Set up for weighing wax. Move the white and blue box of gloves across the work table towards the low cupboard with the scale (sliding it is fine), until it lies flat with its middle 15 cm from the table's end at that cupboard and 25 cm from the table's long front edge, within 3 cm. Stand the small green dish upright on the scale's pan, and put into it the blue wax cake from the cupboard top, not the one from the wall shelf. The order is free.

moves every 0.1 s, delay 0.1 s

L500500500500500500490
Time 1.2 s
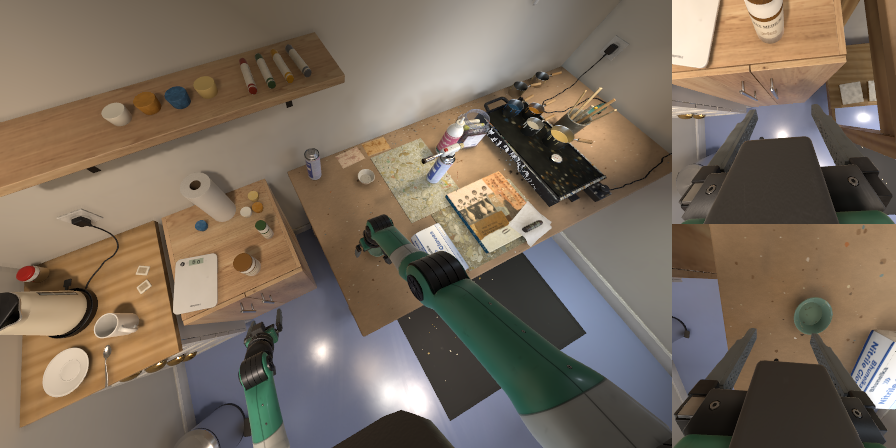C568 R525708305500600500590500543080e541604265 L435707246480588543591500542080e471628169

R497499508503500502500e503505496 L501494508502499499500
R493497521508500505500e507512489 L501485520505498499475
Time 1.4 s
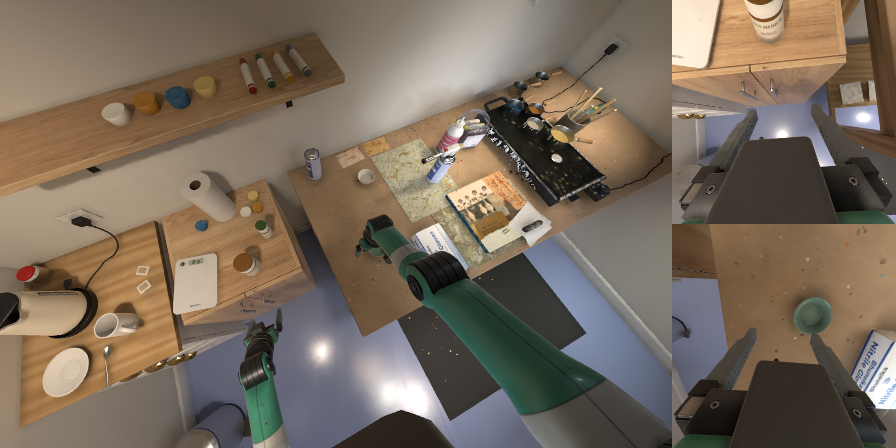C568 R525708306500600501590500543080e541604265 L435707247480588544590500543079e471628169

R492492534513500509500e513519484 L503473536509496498500
R492486543517499512495e517521482 L505464547512495497476
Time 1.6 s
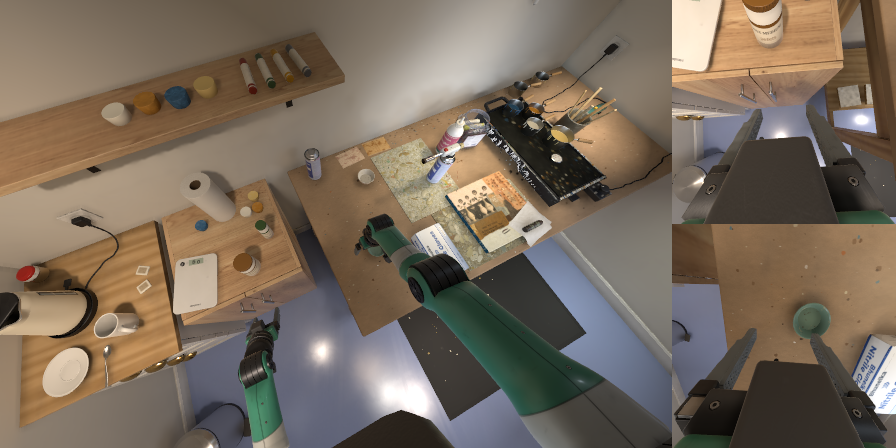C568 R524707309497600504590501543080e541605264 L435705250480587546590498544058e471628170

R495479547518498513500 L508457554513494495500
R498473549519498514500 L511453556514494494486
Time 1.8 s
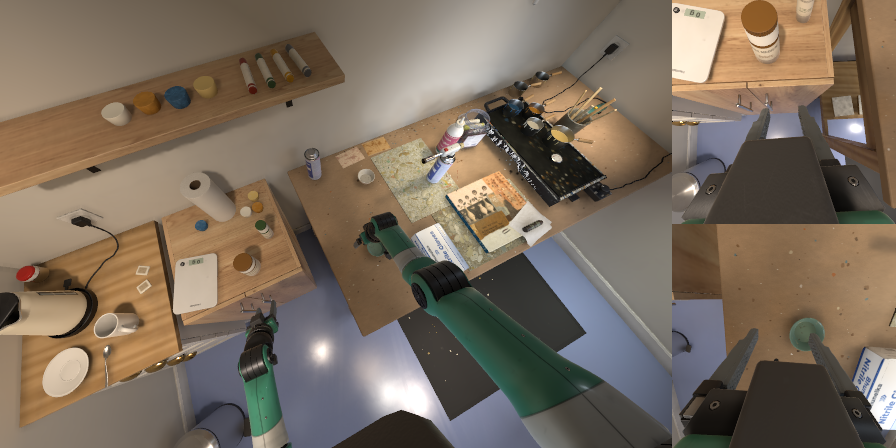C568 R522704317489598515590503543075e545609260 L436697259480583552588493547041e470628173

R503469549519498514500 L515450556515495493500
R508466547519498513496 L518449554515495492500
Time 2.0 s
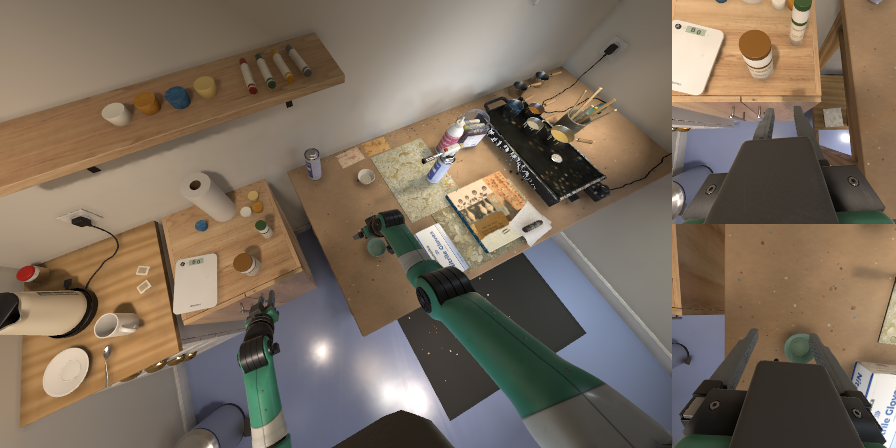C568 R522700325481595525589506545075e548612258 L438690268481580557586486549028e469628176

R513463544519497512500 L521449551515495492500
R516461543519497511497 L522449548514496491500
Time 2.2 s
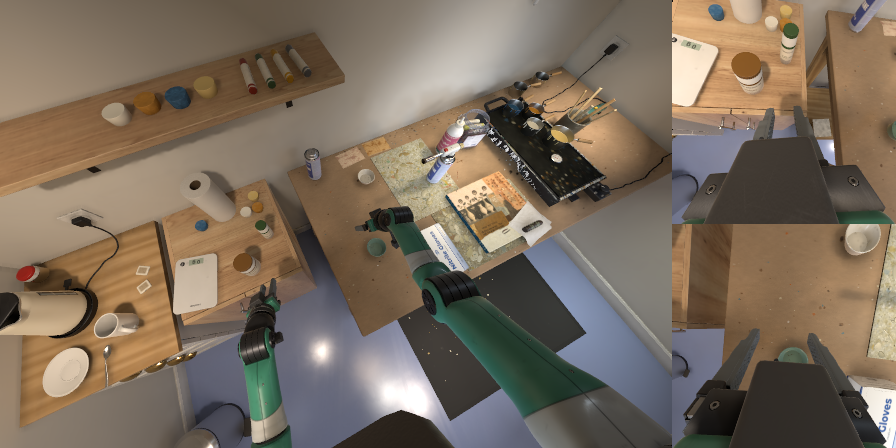C568 R524694332475591534588507547071e552613257 L441682276482576563584478550028e468627179

R520459539519497510500 L522455540513497492500
R522458536518496509500 L519462532510498493500
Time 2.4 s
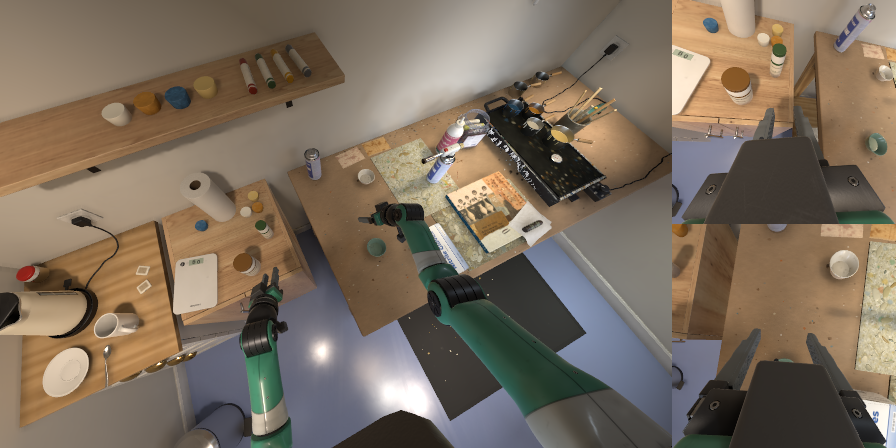C568 R527688338469585542587507549068e555614256 L445674283484572568582471550028e468627182

R524458531517496508500 L514474521507498495500
R525458528517496507500 L508485512504499497500
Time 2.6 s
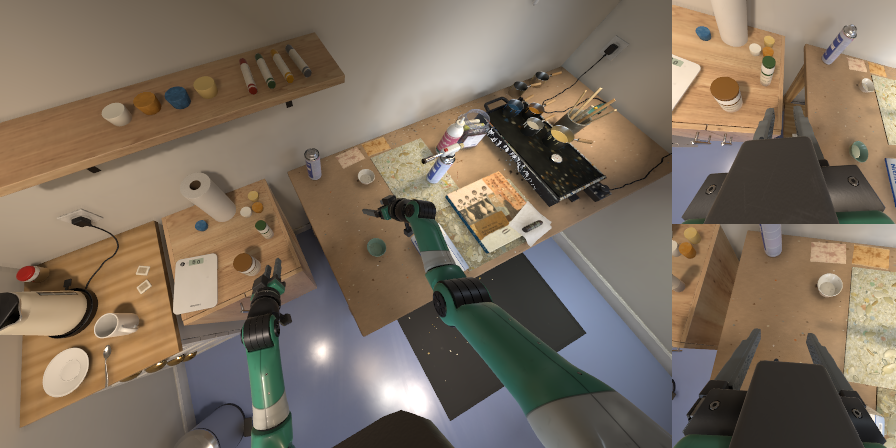C568 R530682343464579549585507552068e558615255 L447669287486569571580466549028e468627184

R525460524516496505500
R525463519515496504500
